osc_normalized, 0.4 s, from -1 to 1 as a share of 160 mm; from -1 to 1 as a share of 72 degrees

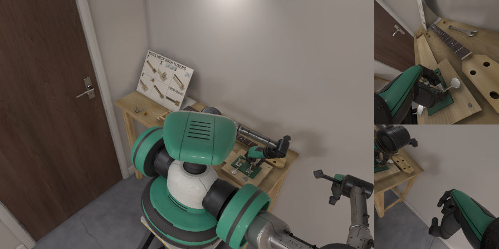R 391 -377 1068, 0 0 -100, 98 22 0, 18, tips 17 24 106, 17 70 108, 7 43 74, -10 41 66, -21 39 59. L 473 -28 912, 1 2 -100, -1 -100 -2, 22, tips 15 -28 124, 23 -66 125, 5 -65 125, -10 -43 56, -22 -42 51. Base. Camera -373 -349 1890, 56 51 -65, 67 -74 0

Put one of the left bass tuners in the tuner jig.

[0.000, 0.000, 0.000, 0.000, 0.000, 0.000, 0.62, 0.000, 0.000, 0.000, 0.000, 0.000, 0.000, 0.000, 0.000, 0.000, 0.000, 0.000, 0.000, 0.000, 0.000, 0.000, -0.007, -0.010, -0.040, 0.089, -0.117, -0.038, 0.84, 0.000, 0.000, 0.000, 0.000, 0.000, 0.000, 0.000, 0.000, 0.000, 0.000, 0.000, 0.000, 0.000, 0.000, 0.000, 0.000, 0.000, 0.000]
